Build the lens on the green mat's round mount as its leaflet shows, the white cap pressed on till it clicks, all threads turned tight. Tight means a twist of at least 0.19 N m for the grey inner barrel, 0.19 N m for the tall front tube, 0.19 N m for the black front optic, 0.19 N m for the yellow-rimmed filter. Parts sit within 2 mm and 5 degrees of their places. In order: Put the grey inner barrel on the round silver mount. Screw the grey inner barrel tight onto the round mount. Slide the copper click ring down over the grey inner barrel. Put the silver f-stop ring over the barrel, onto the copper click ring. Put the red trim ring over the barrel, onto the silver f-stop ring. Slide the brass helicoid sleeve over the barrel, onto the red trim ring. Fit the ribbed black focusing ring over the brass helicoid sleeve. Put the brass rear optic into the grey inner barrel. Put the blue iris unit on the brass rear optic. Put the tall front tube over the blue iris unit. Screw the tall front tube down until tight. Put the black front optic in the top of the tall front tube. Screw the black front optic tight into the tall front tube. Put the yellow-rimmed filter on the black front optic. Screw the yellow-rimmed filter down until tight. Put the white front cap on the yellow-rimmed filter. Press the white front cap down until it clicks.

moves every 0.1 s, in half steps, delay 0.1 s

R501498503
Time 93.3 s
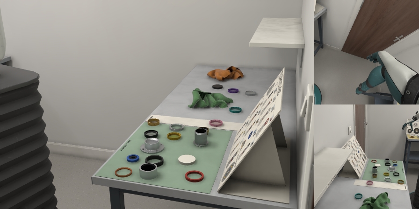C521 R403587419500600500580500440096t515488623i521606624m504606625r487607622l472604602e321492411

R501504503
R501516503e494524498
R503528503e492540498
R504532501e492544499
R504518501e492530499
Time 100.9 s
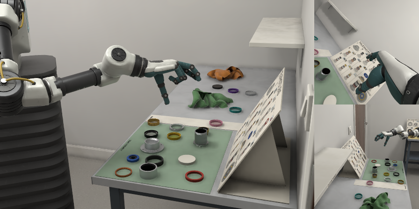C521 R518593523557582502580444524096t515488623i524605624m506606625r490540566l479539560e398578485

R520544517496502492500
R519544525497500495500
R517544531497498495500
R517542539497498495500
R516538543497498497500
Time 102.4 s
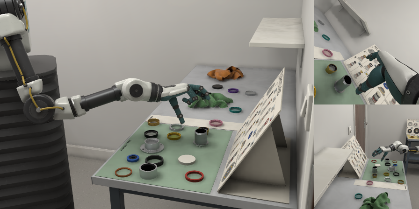C521 R529619550564577500573439532096t515488623i524605624m506606625r490540566l479539560e403608533

hold
hold
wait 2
R497496501
R496494501
hold
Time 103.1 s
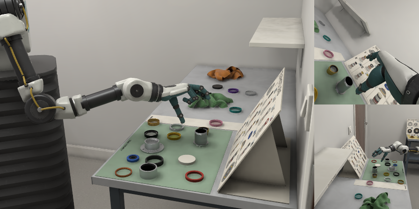C521 R529619551564577501573439532096t515488623i524605624m506606625r490540566l479539560e403608534

hold
R501498503t500501500i500499500m500499500
R510506503499500510500t500512501i500485501m500488500
R520516504500500521500
R522518505499500529500t500514501i500487500m500488500
R517520506500500532500t500511500i500489500m500488500
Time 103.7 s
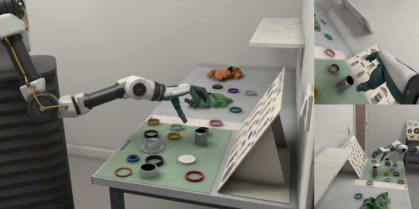C521 R531621551558581500577445532083t515497624i524593626m506597625r490540566l479539560e407607535

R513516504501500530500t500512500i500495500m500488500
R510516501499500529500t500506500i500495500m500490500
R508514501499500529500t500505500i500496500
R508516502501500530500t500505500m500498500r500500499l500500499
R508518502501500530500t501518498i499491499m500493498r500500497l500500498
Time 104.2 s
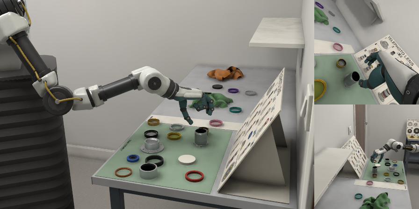C521 R534627552534594500589468532057t515510624i524583625m506582625r490540566l479539560e419602538

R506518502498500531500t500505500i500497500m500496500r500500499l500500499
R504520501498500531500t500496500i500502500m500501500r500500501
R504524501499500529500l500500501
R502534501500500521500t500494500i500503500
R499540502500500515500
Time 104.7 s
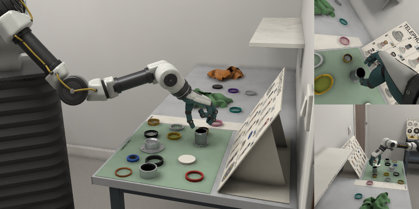C521 R535634552507600500594494532050t515515624i524580625m506580625r490540566l479539559e431595543

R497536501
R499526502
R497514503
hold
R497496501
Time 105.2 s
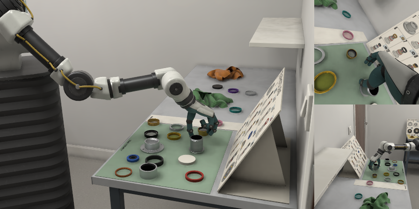C521 R535643552500600500595500533053t515512624i524581625m506581625r490540566l479539560e433592545

hold
R498494499
R497478501
R498462499
R493458489
R488462479
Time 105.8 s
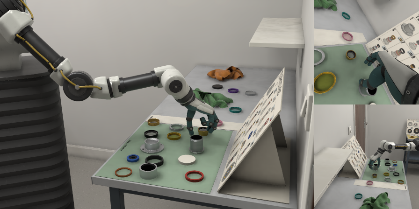C521 R536639552500600500595500532053t515512624i524581625m506581625r490540566l479539560e433593544

R483476467
R482488458
R481500456
R481506460
R486522472
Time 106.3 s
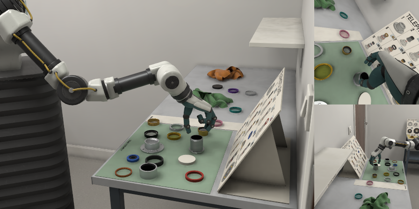C521 R532635543500600500595500532053t515512624i524581625m506581625r490540566l479539560e430594536

R493532489
R496532499
R497522501
R497510501
hold
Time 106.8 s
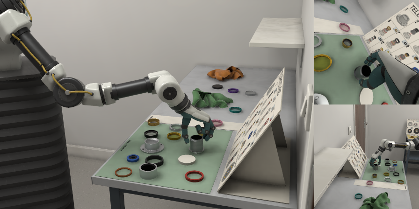C521 R530642539500600500595500532053t515512624i524581625m506581625r490540566l479539560e428595534

hold
hold
R497496501t500506500i500495500m500495500
hold
Rt500506500i500495500
Rt500504500i500495500m500495500
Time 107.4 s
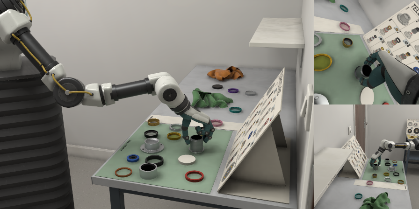C521 R530643539500600500595500532044t515517624i524577625m506577625r490540566l479539560e428595534

Rt500504500i500495500
Rt500499500i500495500m500496500
Rt500503500i500499500m500499500
Rt501511498i499496499m500496499r500500498l500501498
Rt501520496i499493499m500493498r500500497l501500497
Rt501521495i499491498m500492497l501500497
